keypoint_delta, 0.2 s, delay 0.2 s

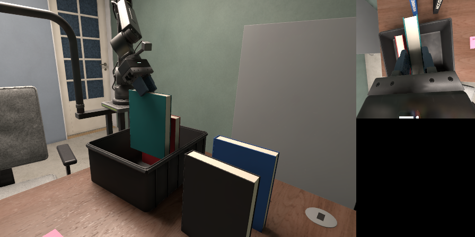R -98 109 669, 52 78 -36, -56 0 -83, 31. Camera 425, 1 29 96, 100 -3 0

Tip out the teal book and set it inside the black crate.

R500570500493500493505500510
